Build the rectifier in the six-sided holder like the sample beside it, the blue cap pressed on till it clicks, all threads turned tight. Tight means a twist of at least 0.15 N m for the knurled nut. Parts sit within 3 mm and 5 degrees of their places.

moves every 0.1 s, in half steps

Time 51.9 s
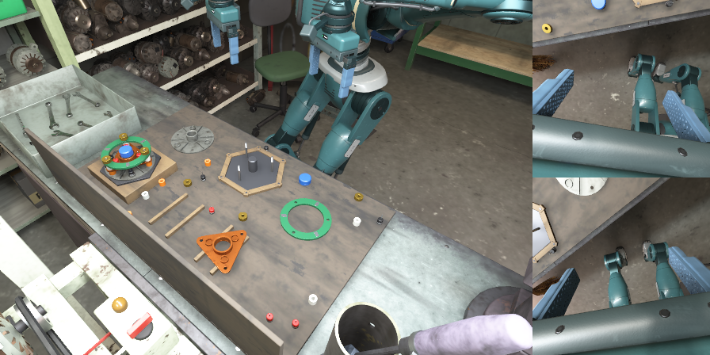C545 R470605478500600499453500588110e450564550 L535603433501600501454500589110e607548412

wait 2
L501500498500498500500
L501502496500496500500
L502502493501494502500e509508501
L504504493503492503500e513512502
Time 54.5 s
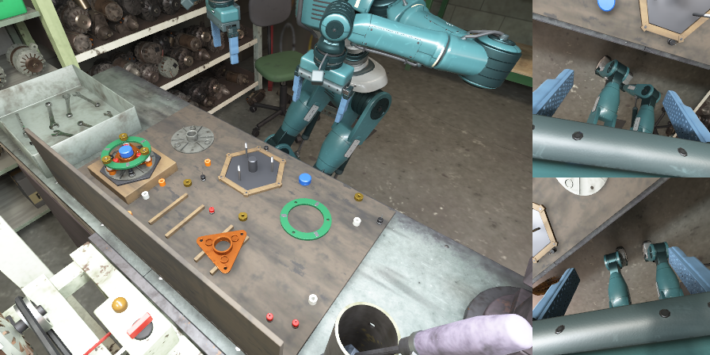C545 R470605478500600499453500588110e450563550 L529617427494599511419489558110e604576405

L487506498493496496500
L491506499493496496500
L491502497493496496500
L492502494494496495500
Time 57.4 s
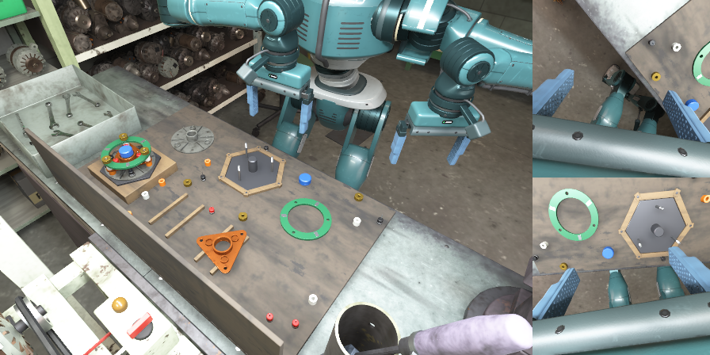C545 R504605399500600500414500552110e450563450 L579618382499600500400499503110e650579398

hold
hold
hold
R483498514 L500474500500498500500
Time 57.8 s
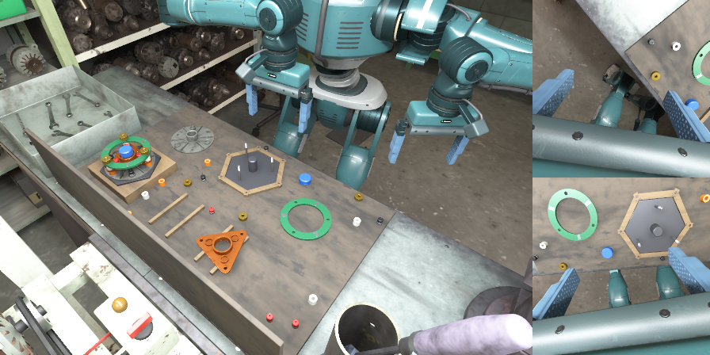C545 R504605400500600500414500552110e449563450 L578618382500600500400500503110e650579398

R463498530500500500460 L500444500500496500460
R443512547500500500460 L498416501500496500460
R435528555500500500460 L498402501500494500460
R440534550502500499460e464514538 L497410497500494500460e474470477
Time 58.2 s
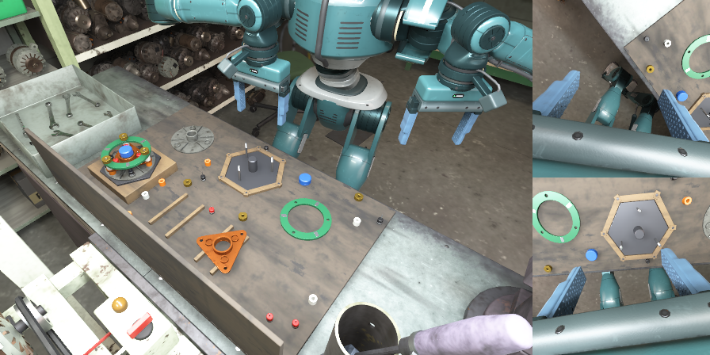C545 R494608408500600499414501552089e439566459 L578603382499600500400499500092e646578394

R452530540502500499460e460520546 L495428497500496500460e484450490
R461528535500500500466e465518544 L497438497500496500460e491440497
R459530536 L494436495502496499460e491440499
R455530537 L489430491500496500460e485434498
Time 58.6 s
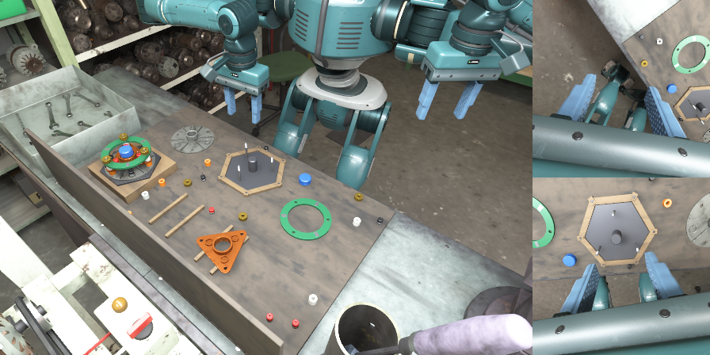C545 R484614416500600499415501552053e431569469 L577588381500600501400500496056e644567392

R452534540 L484426488500496500468e481428500
R446542544 L473450481500494500500e476440497
R440548550 L456496467500494500500e466466485
R434554556 L451546463498494501500
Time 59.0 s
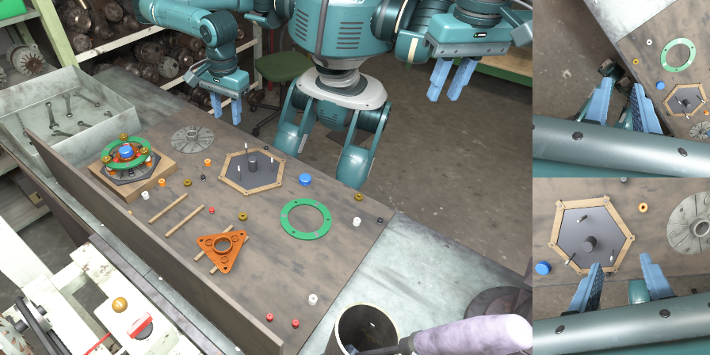C545 R473623425500600499415500552046e424574483 L571579377500600501400500493024e638555391

R430554557 L461584470498492501500
R430554559 L478604482498492501500
R432552559500502500500 L488612489500494500500
R430550559 L491612492500494500500
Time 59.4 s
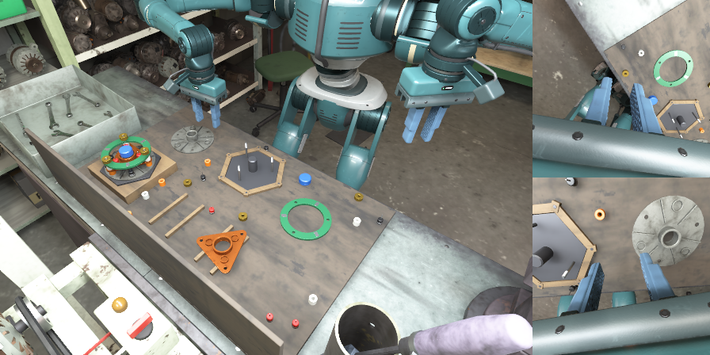C545 R458634437500600499415501552046e419579503 L566599372500600500401500488024e637561388

R430548559 L493612496500494500500e508528500
R437544553 L495612497498494501500e506524500
R452536542502500501500 L497612497498492501500
R470522524 L497608497501492502500
